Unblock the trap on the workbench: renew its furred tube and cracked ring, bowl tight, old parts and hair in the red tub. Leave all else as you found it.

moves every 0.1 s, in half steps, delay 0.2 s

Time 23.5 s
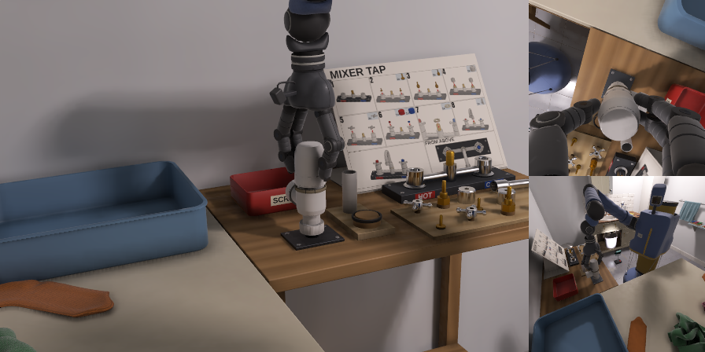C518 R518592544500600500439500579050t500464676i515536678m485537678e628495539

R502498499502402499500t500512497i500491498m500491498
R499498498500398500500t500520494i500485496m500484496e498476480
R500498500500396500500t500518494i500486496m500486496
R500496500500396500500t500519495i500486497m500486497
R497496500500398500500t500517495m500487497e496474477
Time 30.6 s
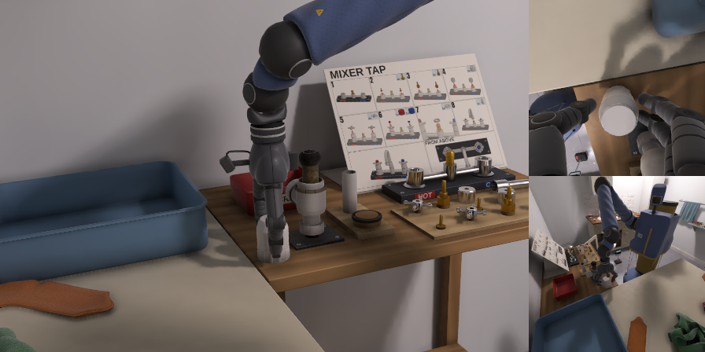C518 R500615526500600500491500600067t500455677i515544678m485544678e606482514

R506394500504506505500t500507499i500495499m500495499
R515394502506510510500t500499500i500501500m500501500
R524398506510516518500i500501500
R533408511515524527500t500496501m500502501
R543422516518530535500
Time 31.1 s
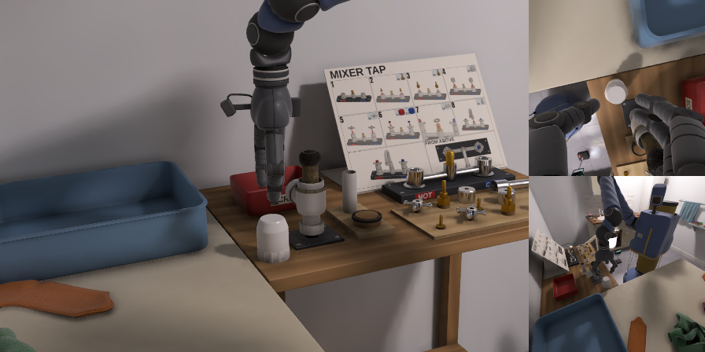C518 R502589527494600504496495600058t500460676i515540678m485540677e620469510

R547442517518534542500e625474534
R550460520517536546500
R550478520515536548500
R550494520512534550500
R548506519511530552500
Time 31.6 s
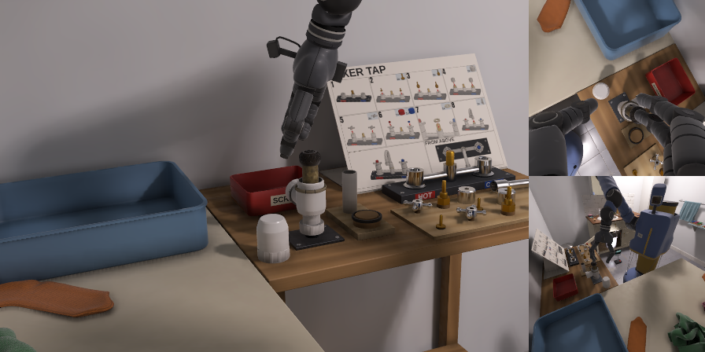C518 R514572533461587528534485593063t500457677i515542678m485542678e652463518

R548516519508526552500e583558576
R540522515506522543500e560564575
R526526512502514530500e531546550
R510518502502506517500e514524525
R503508497502502506500e505512512
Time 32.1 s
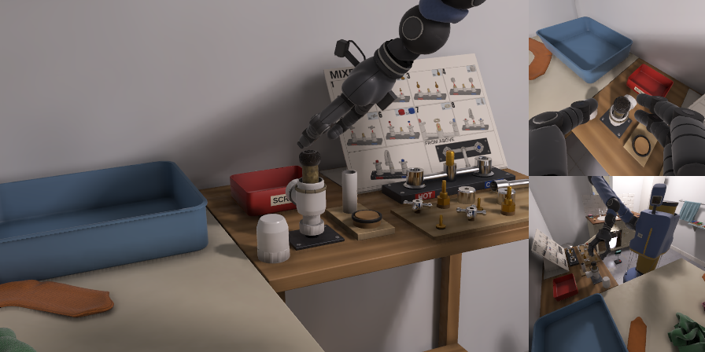C518 R524576538438566544556498583063t500457677i515542678m485542678e670473532

Re502508506
R500496497
hold
hold
R493510504t500504500i500496500m500496500
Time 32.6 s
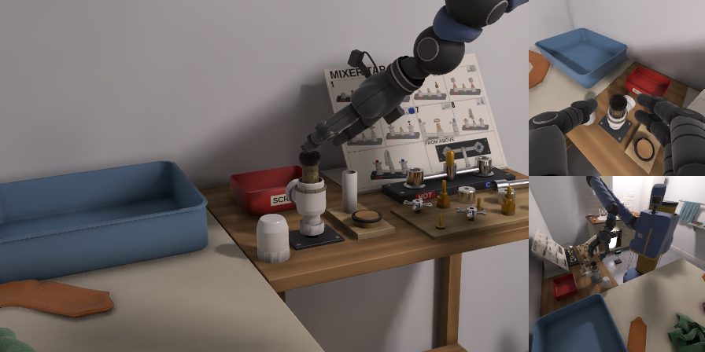C518 R525577539436562545558500582063t500457677i515542678m485542678e671474533

R486522512i500498500m500497499
R482528516i500497500m500497500
R481528514t500503499i500498500m500497499
R484524509500500500500t500507498i500495499m500495499
R486518505t500502500i500499500m500499500
R491508502t500504500i500497500m500498500
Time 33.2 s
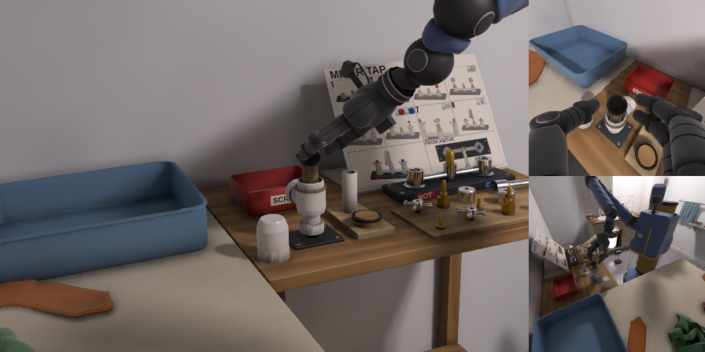C518 R521584542436563545558500582055t500461676i515539678m485538678e666479537

R496502501t500505501i500494501m500495501
Rt500511500i500489500m500489500
Rt500510500i500489500m500489500
Rt500505500i500495500m500495500
Rt500499500i500495500m500501500
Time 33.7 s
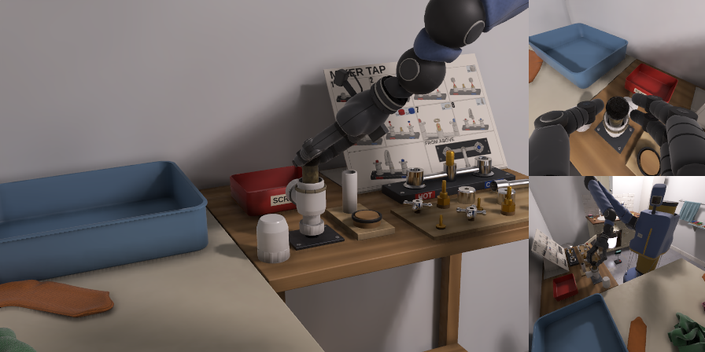C518 R520586543436563545558500582036t500471676i515530678m485530678e664480538

Rt500502500i500499500m500498500
Rt500506498i500497499m500495499
R500494497t500510497i500495498m500492498
R499478498t500510497i500495498m500491497
R497464503i500495499m500490498e512488492
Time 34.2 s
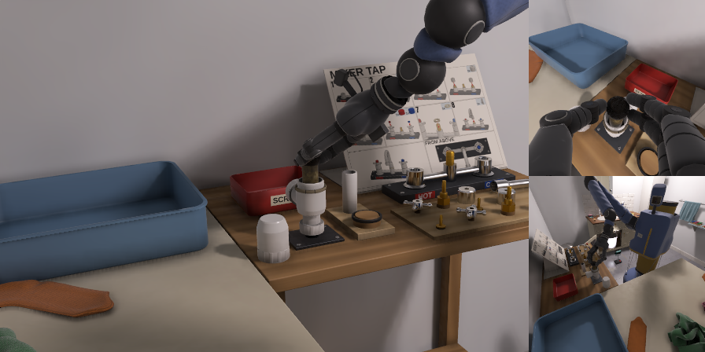C518 R520586543436563545558500582030t500474676i515524677m485529678e664480538

R492462518499502498500m500489497
R483472539499504498500
R471490568497506497500t500505499i500499500m500492498
R463506588497506497500e479530521
R458518595496506495500e469532522
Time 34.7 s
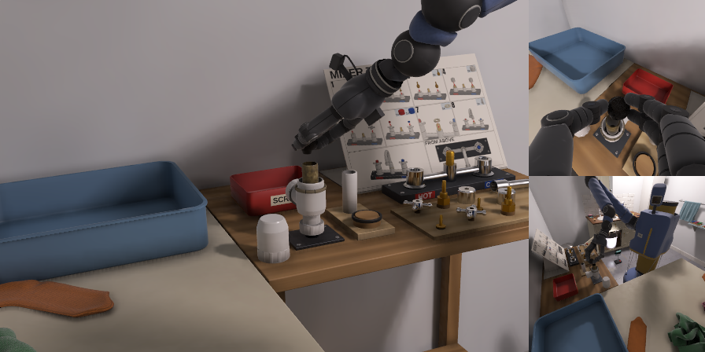C518 R517579550438563546559500580027t500475676i515522677m485528678e665479538

R460524594496506495500t500507498i500498499m500491497e468556539
R461530595496508495500t500508497i500497499m500490497e465574552
R463540594495508494500
R463544591496508493500t500509497i500497499m500489497
R463546585496506493500
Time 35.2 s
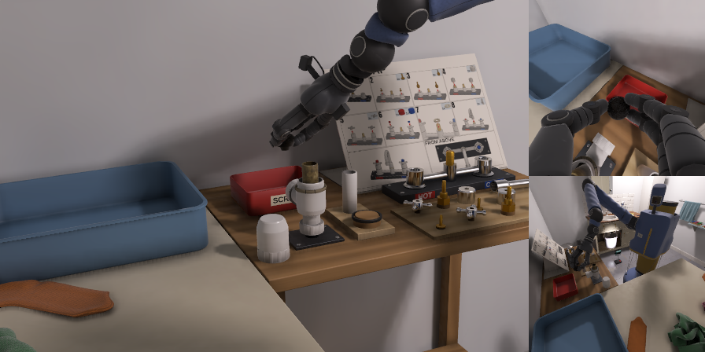C518 R506586576444569546564501577027t500475676i515522677m485528678e656492546

R465554578495506494500e454576535
R471560570496506495500e456584538
R481556548499504496500
R489540523
R495518504
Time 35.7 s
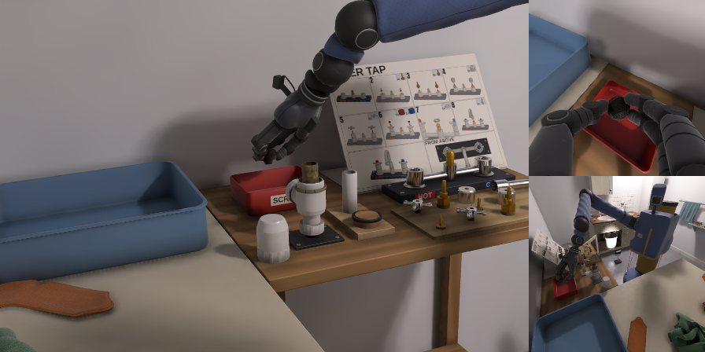C518 R498602598451575545568500573027t500476676i515522677m485528678e644507553

Rt500505499i500499500m500492498
hold
hold
hold
R500516497500502500500
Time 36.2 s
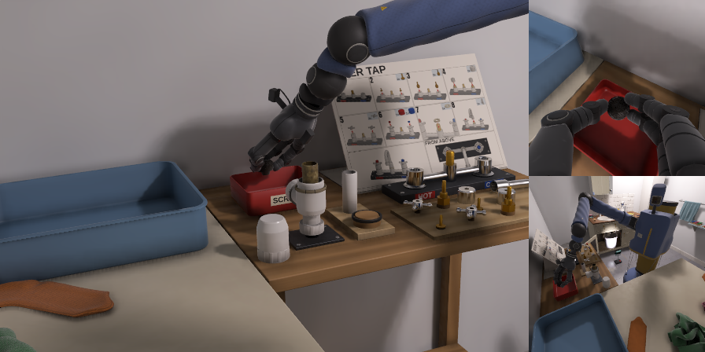C518 R497606600452575546569500573028t500475676i515522677m485528678e643509553

R500534497
R500544497
R500540497498500501500
R500536497
R500528497500500500500t500505499m500494499
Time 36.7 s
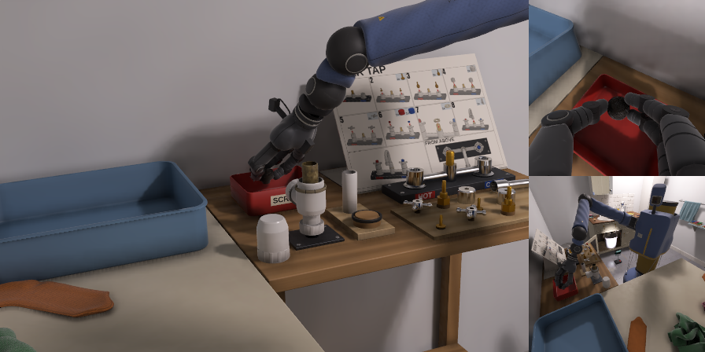C518 R497613600452575546569500572028t500475676i515522677m485528678e642514555

R500518497t500502500i500499500m500498500
Rt500499500i500501500m500501500
R500500497t500498500i500502500m500502500
Rt500496500i500504500m500503500
Rt500496500i500505500m500504500
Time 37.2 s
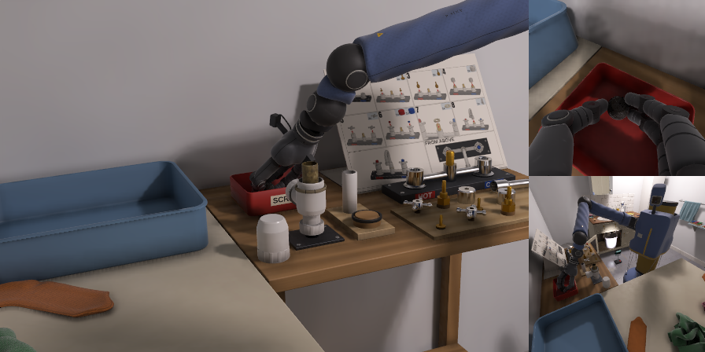C518 R497619600452575546569500572030t500474677i515522677m485530679e641516556

Rt500493500i500509501m500505500
Rm500502500
Rt500496500
R500494497i500503500m500499499
R500478497
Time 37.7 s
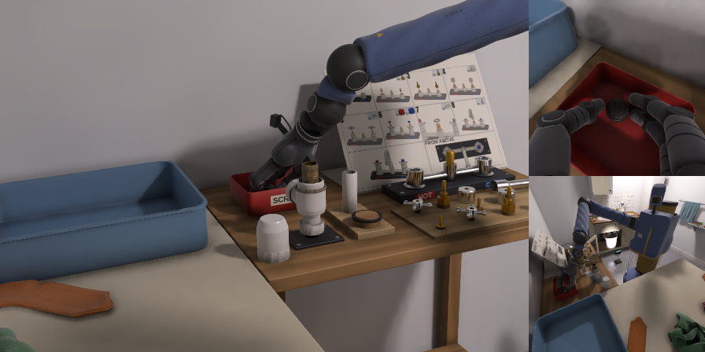C518 R497620600452575546569500572044t500466677i515531678m485534679e641516556

R500456497
R500440494e504472489
R501434492
R507430475500498500500
R517434456499496498500
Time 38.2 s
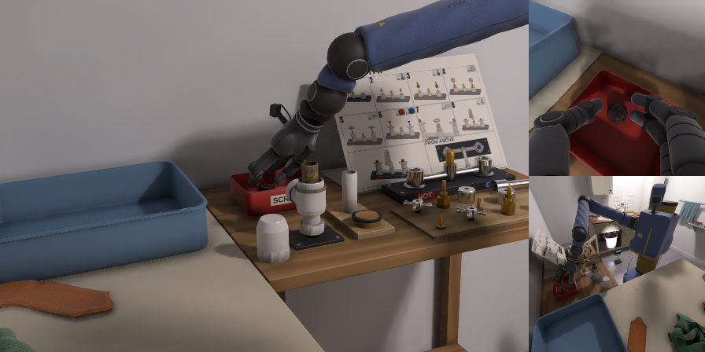C518 R497611599452575546569500572045t500466677i515533678m485533678e643510554

R524436436499496496500
R526440421499496496500
R530446413498494494500e525458480
R534452412493494492500e524460479
R533458410492494491500e518462479
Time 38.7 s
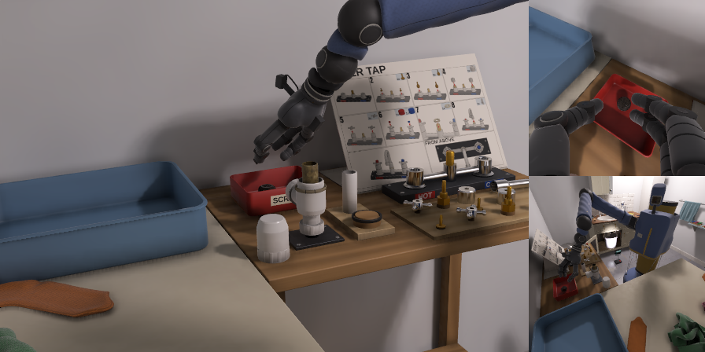C518 R503594585452576544567500575045t500466677i515533678m485533678e650499550

R532462409492494488500e514464480
R532466406490492485500e508466479
R532470406485492483500e504468478
R532476409485494483500
R528480414485494483500
